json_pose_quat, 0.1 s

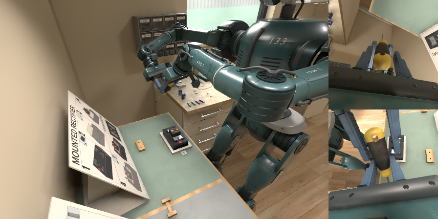R 388 -221 202, -19 70 -68, 97 25 -1, 30. L 385 -200 228, 18 -61 -77, 96 27 1, 47. Base. Camera 647 416 528, -31 -79 -54, -92 39 -5
{"right": {"position": [0.388, -0.221, 0.202], "rotation": [0.318, -0.563, -0.725, -0.238], "gripper": 0.030}, "left": {"position": [0.385, -0.200, 0.228], "rotation": [0.274, 0.569, 0.749, -0.201], "gripper": 0.047}, "base": [0.000, 0.000, 0.000]}

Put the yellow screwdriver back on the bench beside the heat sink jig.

{"right": {"rotation": [0.318, -0.562, -0.725, -0.239], "gripper": 0.022}, "left": {"rotation": [0.274, 0.568, 0.750, -0.200], "gripper": 0.054}}
